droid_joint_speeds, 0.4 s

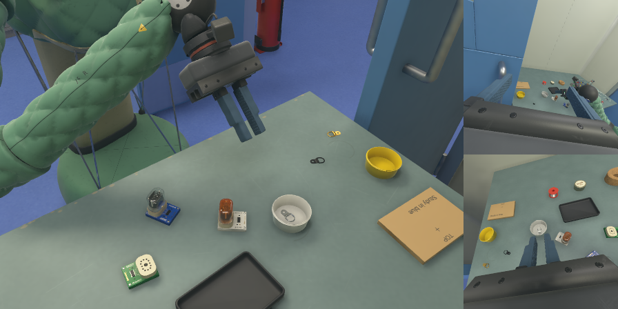R joints 54 38 -40 121 29 -102 -126, 804 -216 136, 73 -10 -67, -14 -99 0, 16. L joints 59 52 -31 138 50 -58 -133, 662 148 363, 79 -60 -10, -59 -80 12, 110. Torso joints 487. Camera 1099 -582 541, -48 53 -70, 73 68 2

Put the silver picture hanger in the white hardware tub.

[0.00, 0.00, 0.00, 0.01, 0.00, 0.00, 0.00, 0.85, 0.00, 0.00, 0.00, 0.00, 0.00, 0.00, 0.00, 0.00, 0.000]
